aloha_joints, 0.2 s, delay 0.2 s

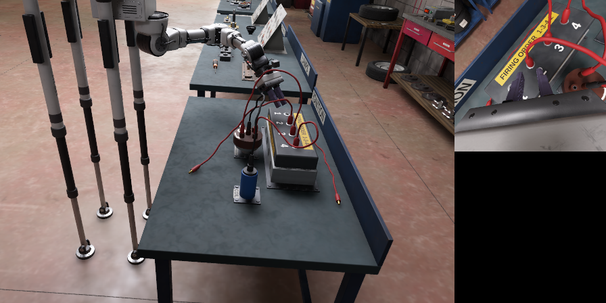R joints -49 88 88 120 -65 -54 -35, 770 -183 969, 51 -47 -71, -68 -73 0, 27. Torso joints 645. Base. Camera 567 -1422 1502, 1 85 -53, 100 3 6
[-0.862, 1.535, 1.542, 2.092, -1.139, -0.941, -0.607, 0.24, 0.645, 0.000, 0.000, 0.000]

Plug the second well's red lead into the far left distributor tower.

[-0.820, 1.625, 1.492, 2.247, -1.117, -1.241, -1.037, 0.23, 0.644, 0.000, 0.000, 0.000]
